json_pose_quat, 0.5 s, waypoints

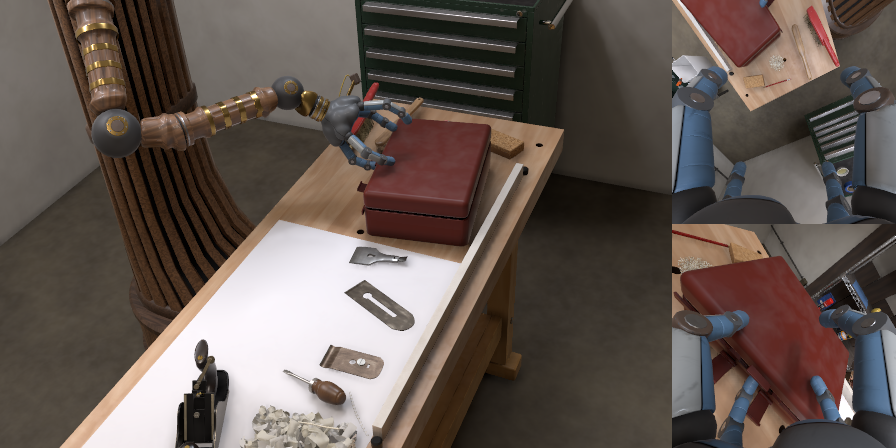R 763 -92 153, 79 30 -53, 36 -93 0, 134, tips 0 -77 179, 77 0 179, 0 77 179, -73 0 179. L 796 267 539, 1 -1 -100, -95 -30 0, 195, tips 0 110 179, 110 0 179, 0 -110 179, -110 0 179. Camera 1497 -1628 1215, -41 68 -61, 89 45 -9
{"right": {"position": [0.763, -0.092, 0.153], "rotation": [0.089, -0.859, -0.159, -0.479], "gripper": 0.134, "thumb": [0.000, -0.077, 0.179], "index": [0.077, 0.000, 0.179], "middle": [0.000, 0.077, 0.179], "ring": [-0.073, 0.000, 0.179]}, "left": {"position": [0.796, 0.267, 0.539], "rotation": [0.004, 0.806, -0.591, 0.006], "gripper": 0.195, "thumb": [0.000, 0.110, 0.179], "index": [0.110, 0.000, 0.179], "middle": [0.000, -0.110, 0.179], "ring": [-0.110, 0.000, 0.179]}}

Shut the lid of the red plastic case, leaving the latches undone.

{"right": {"position": [0.737, -0.097, 0.162], "rotation": [0.089, -0.861, -0.159, -0.475], "index": [0.078, 0.000, 0.179], "ring": [-0.079, 0.000, 0.178]}, "left": {"rotation": [0.004, 0.806, -0.591, 0.007]}}
